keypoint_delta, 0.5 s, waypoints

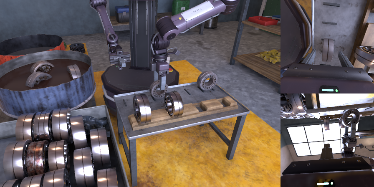R -93 433 998, 28 0 -96, 96 0 28, 0. L 86 483 884, 1 100 0, 29 0 -96, 76. Base. Camera 872, -1 52 85, 100 1 0

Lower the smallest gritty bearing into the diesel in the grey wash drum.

R500500500496500499505500501 L500500500483500555517500443 B500500500
